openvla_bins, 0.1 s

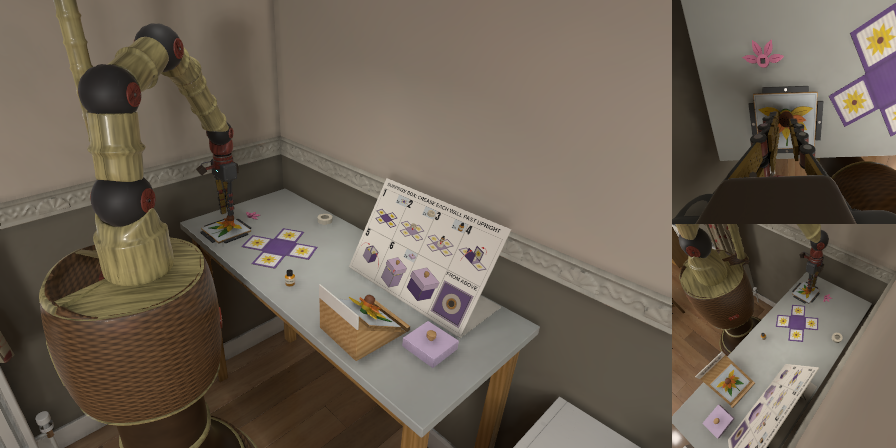R -381 -54 1622, -1 88 47, 66 36 -66, 17. Base. Camera 813, 1 -88 -48

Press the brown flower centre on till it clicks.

128 128 128 128 128 128 77 128 128 128
